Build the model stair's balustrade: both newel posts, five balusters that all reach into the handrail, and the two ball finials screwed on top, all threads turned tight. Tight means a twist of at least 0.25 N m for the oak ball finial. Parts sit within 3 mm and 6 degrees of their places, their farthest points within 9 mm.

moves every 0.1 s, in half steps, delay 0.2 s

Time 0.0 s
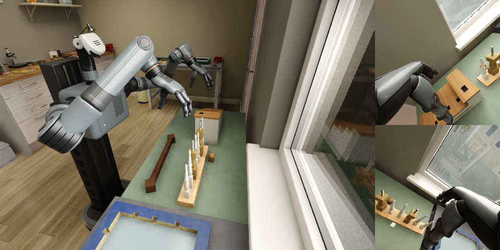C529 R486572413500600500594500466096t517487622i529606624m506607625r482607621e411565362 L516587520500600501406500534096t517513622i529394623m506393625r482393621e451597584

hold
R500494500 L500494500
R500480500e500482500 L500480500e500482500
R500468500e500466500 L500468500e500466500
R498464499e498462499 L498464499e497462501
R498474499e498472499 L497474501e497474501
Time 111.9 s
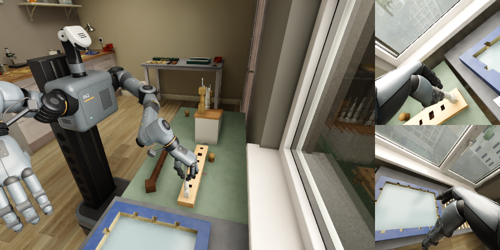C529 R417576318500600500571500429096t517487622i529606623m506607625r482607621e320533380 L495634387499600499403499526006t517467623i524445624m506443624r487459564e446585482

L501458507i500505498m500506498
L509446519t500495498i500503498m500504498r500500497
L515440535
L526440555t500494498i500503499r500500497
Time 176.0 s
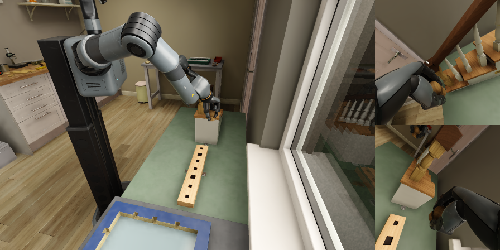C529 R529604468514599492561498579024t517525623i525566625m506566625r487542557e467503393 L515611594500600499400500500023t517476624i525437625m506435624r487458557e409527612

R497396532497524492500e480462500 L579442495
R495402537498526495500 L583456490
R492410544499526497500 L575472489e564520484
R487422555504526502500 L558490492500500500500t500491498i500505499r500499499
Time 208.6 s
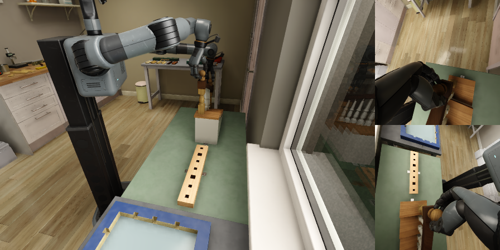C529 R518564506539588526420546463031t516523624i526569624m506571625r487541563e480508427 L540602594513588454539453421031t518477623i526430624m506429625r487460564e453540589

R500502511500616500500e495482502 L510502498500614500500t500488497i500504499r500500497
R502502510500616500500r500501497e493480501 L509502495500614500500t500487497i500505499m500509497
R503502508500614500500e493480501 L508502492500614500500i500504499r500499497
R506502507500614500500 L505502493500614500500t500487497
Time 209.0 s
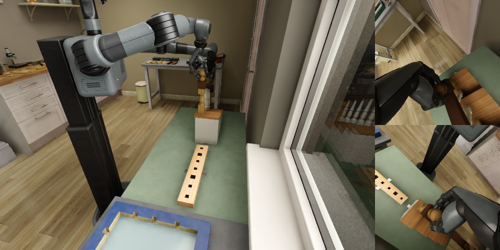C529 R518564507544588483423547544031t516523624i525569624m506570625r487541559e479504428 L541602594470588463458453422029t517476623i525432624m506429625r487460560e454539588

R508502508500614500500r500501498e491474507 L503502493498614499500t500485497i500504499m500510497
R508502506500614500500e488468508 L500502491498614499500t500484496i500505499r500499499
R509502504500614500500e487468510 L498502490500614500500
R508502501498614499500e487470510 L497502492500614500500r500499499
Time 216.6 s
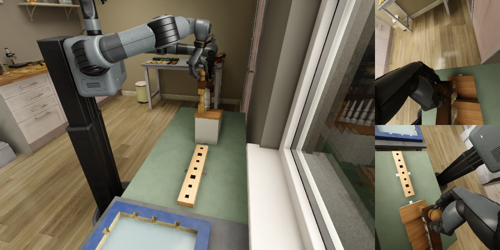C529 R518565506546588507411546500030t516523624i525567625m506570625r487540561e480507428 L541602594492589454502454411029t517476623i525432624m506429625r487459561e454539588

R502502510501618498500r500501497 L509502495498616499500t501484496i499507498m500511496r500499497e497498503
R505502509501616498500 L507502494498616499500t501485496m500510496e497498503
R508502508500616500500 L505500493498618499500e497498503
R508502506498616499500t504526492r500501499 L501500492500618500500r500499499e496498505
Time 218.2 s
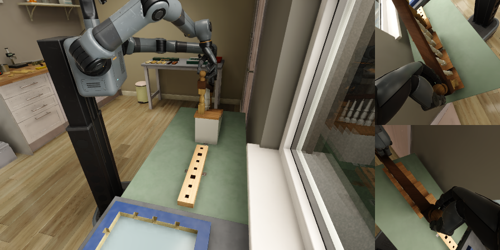C529 R520564507454589500588546487029t516524623i525567625m506571625r487542557e470485437 L540602593515589543512455588029t517477623i525433624m506431625r486457557e452538590

L499502502504512502500
hold
hold
R501500498500500500500t507525492m500486495r500501499
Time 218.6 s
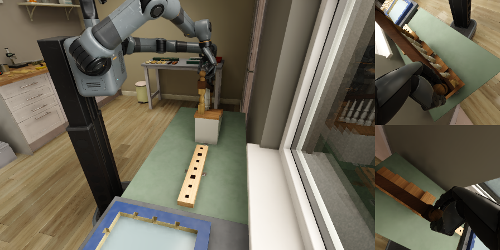C529 R520564507455589507585546473029t514524623i525567625m506571624r487542557e469484438 L540602593522589540526455586028t517476623i525433624m506431625r486457557e453538589

hold
hold
hold
hold
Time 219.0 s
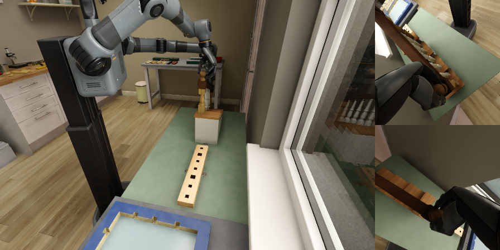C529 R520564507456589508585545473029t516524623i525567625m506571624r486543556e469484437 L540602593521589541526455585029t517477624i525433624m506431625r486457557e453538589

R500500500500500500500
hold
hold
hold
R498502499498498504500t504520495i499490497m500489497 L501502503503498499500t500480494i499510497m500511496
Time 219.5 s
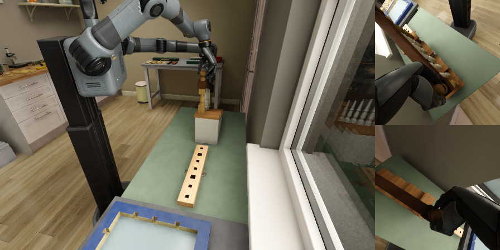C529 R520564507456590508586544474029t516524623i525567625m506571624r486543556e468484437 L540602593521589541526455585029t517477624i525433624m506431625r486457557e453538589

R494504498497496507500t502508499i500496499m500496499 L501502503503496499500t500492499i500504499m500504499
Rt500499500i500501500m500501500 L501502503504494500500t500501500i500499500m500499500
R496504498500494504500t500499500i500501500 L501502503504492502500t500501500
R496504498501478503500t500499500i500502500m500502500 L504502502502476501500t500502500i500498500m500498500
R499504502499456502500t500498500i500502500m500503500 L506502501503456499500t500502500i500497500m500498500
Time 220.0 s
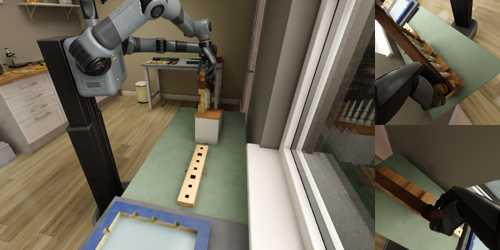C529 R520564507454589505586546477032t516522624i525569625m506572624r486543556e469484437 L540602593519589542522454586031t517478624i525432624m506429625r486457557e453538589

R498504506499424502500t500495500i501506500m500506500r500499501e510516491 L509502500503424499500t500505500i501494500m500495500r500500501
R496504509500400500500t500492500i501510500m500506500r500499505 L511502500500400500500t500506500i501490500m500494500r500501505
R497502507500410500500t500495500i501509500m500503500r500499505 L509502500498408499500t500504500i501490500r500503507
R496498505500434500500t500498500i500504500r500499505 L504500500501434498500i500495500r500502507
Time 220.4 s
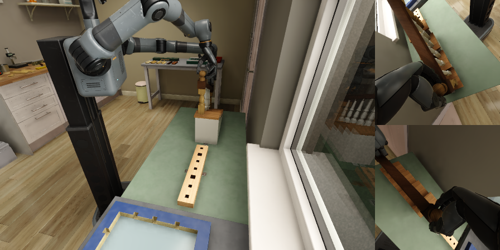C529 R519565507455588485587547513039t516519624i526573625m506576624r486543557e471488435 L540602593500588547486453587038t517481624i526427624m506426625r486457557e453539589

R497498501500464500500i500499500r500499505e502504494 L501498498501466498500i500500501
Rr500499505 L500498500500488500500r500500503
Rr500499504 Li500502500
hold
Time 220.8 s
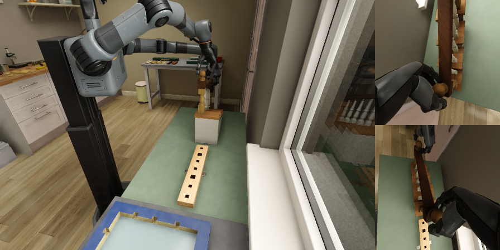C529 R519565507465588468575547547047t516515624i526579625m506578624r487541564e473490434 L541602593482588543451454574046t517484624i526421625m506422625r487459565e453539589

hold
hold
hold
hold
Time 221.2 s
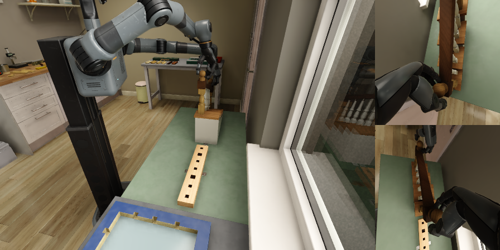C529 R519565507465588468575547547046t516515624i526578625m506578624r487540567e473490434 L541602593481588543452453574045t517484624i526423625m506422625r487459566e453539589

hold
R498498499t501505500i499495500m500495500 L496500498t500495500i500505500m500506500
L493502497
R498500499501502498500t500505500i499494500m500495500 Lt500495500i500505500m500506500
Rt500504500i499494500m500495500 L496500498t500496500i500505500m500506500
R498502499t500504500i499494500m500495500 L497502501500502500500t500496500i500505500m500506500
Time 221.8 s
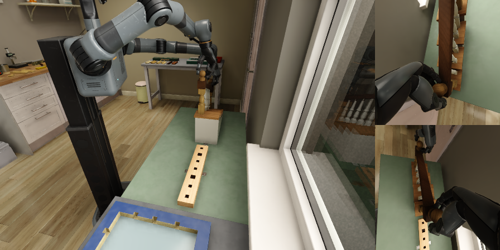C529 R519565507465588469575547547038t517519624i526573625m506574624r487540567e473490433 L540603593481588544452453574037t517480624i526427625m506427625r487459566e452539590

Rt500504500i500499500m500495500 Lt500500499i500501500m500502499
Rt500507499i500495499m500497499 Lt501485497i500506499m500507497r500500499
R496502498500502500500t502522494i499488496m500491496r500500498 Lt503470491i499512496m500514494r500500497
Rt504535487i498481494m500484493r500500497 L499500502500502500500t503466488i499516495m500517493
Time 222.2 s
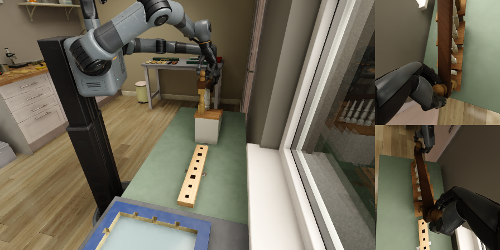C529 R519565507465588469576546546033t517522624i526570625m506571625r487540567e472489433 L540603593482588544452454575033t517479623i526430625m506429625r487459566e452539590

Rt504538484i498480493m500481492 Lt504464486i499517495m500519492r500500497
R499502497499502502500t505538485i498479494m500479492r500500497 Lt504463485m500521491r500500497
Ri498479493r500500497 L499502502502502501500
R499502497499508502500 L497502501502508501500r500500497
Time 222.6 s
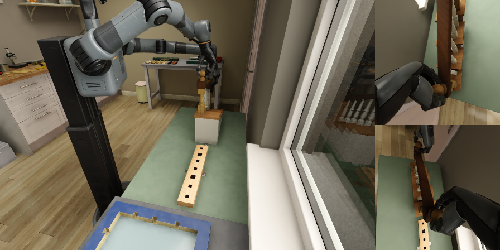C529 R519565507465589470577545546030t516524623i526569625m506571624r487540564e472489433 L540603593483589543453454575029t517476623i525432624m506429625r487459563e452539590

R499502497499514502500r500500497 L498502499502514501500
R499502497498524504500 L498504499502524501500t504465486r500499497
R500504496498534504500 L496504498503532503500e504496495
R500504496498538504500m500478491r500501498 L496504500503536503500
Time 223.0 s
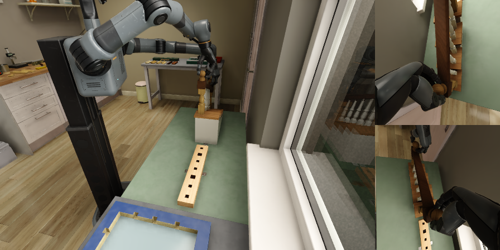C529 R519565507464589473580545540030t515524623i526569625m506572625r487540560e472489433 L540603593487589544458455579029t517475623i525432624m506429625r487459559e451539591

R500504496497538503500 L496504500504538502500i499516495r500499498
R501504494497538503500e494490515 L497504501504538502500
R501504494498538506500t510538485r500501498 L497504501504536502500
R499504493498532506500 L497502501504530502500
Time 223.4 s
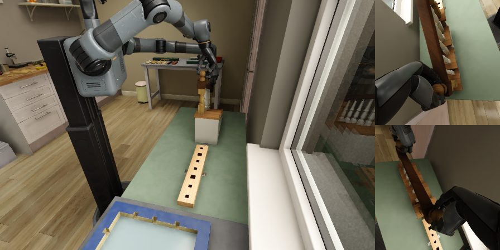C529 R519565507458589484588544519030t512524623i525568625m506572625r487541558e471487434 L539603593499589546480455587029t517476623i525432624m506429625r487458557e452539590

R499504493497524503500 L498502499504522502500
R498504495496514505500t512538484r500501500
hold
hold
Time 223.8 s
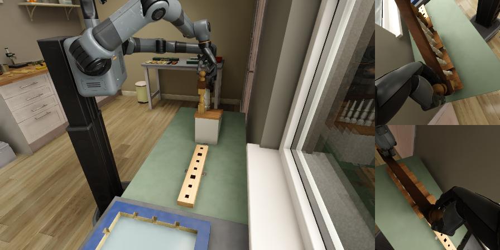C529 R519565507456589493590545502030t512524623i525568624m506572625r486542556e470486435 L539603593508589545497455589029t517476623i525432624m506429625r486458556e452539590

L498502499502508501500
Rt513538484i498481494 L498502499502514501500
L498502499504524502500
L498502499504532500500
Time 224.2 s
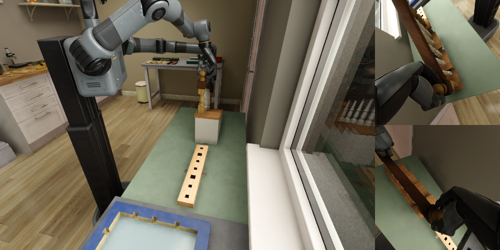C529 R519565507456589492589545502030t512524623i525568624m506572625r486543557e470486435 L539603593509589545501455589029t517476623i525432624m506429625r486458556e452539590

Rt514539484 L498502499504534500500
L498502499504534502500
L498502499502536501500t502464485
R498504495 L498502499503536499500
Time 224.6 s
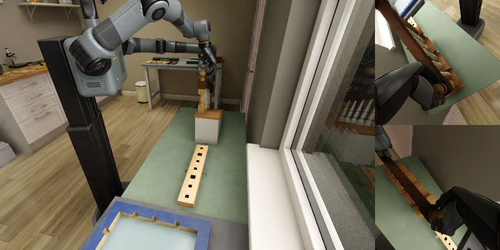C529 R519565507456589493589545502030t513524623i525568625m506572625r486543557e470486435 L539603593520589542523455586029t518476623i525432624m506429625r486458556e452539590

L498502499504536500500e500496500
L498502499504534500500
Rt514539484 L498502499504528502500
L498504499504522502500
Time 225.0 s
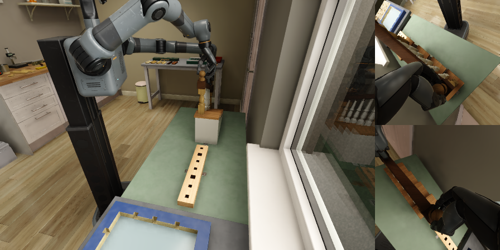C529 R519565507455589493589545502030t513524623i525568625m506572625r486543557e470486435 L539603593529589536541454579029t518476623i525432624m506429625r486458556e452539590

Lt500464486
L498504499503506499500
L500504500
Rt514539484
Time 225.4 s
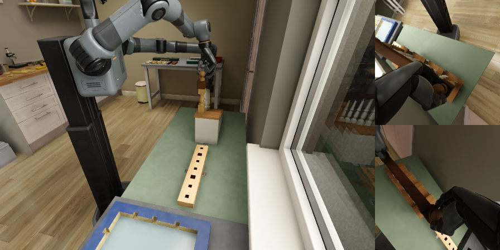C529 R519565507455589493589545502030t515524623i525568625m506572625r486543557e470486435 L539603593533589532550455574029t519476623i525432624m506430625r486458556e452539590

L501504498t498464485
hold
L500504500504508500500
Rt506537484i498480493 L500504500504516500500
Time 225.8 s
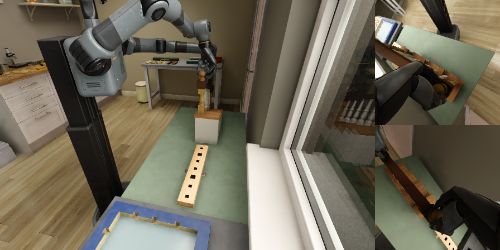C529 R519565507455589493589545502029t521525624i525568625m506571625r486543557e470486435 L539603593533589532550455574029t519476623i525432624m506430625r486458556e452539590

L500504500504526500500
Rt500534485m500477490 L500504500504532500500
L499504502504536500500
L499504502504538500500
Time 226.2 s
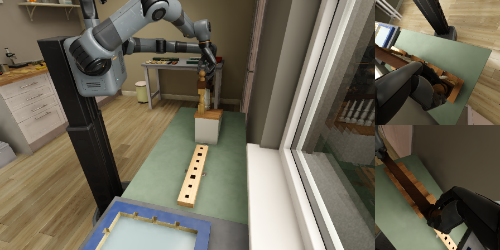C529 R519565507455589492589545501027t525527623i525568625m506571625r486543557e470486436 L539603593537589527559455567029t519476623i525432624m506430625r486458556e452539590

Rt499534485 L499504502504540500500t496464485i499515496
L499504502505538498500e501496503
Rt498534485 L499504502505532498500t500464485i499517495m500518492
L500504500506524501500
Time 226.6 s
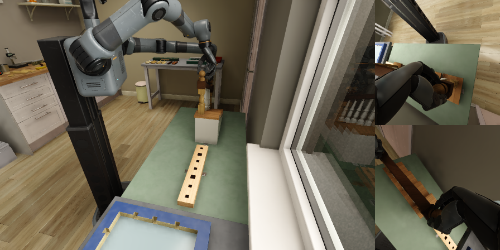C529 R519565507455589492589545501027t525527623i525568625m506571625r486543557e470486436 L539603593543589516574455550028t521476623i525432624m506431625r486458556e453538589

Rt497534485 L500504500506514501500
hold
L500504500505504498500
Rt496534485i499482494
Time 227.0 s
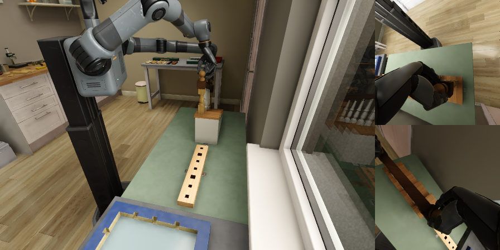C529 R519565507455589492589545500027t524526623i525567624m506571625r486543557e470486436 L539603593544589512580455541028t524476623i525432624m506431624r486458556e453538589

hold
Lt495464486
L499504502505508498500
Rt496534485 L499504502503514497500
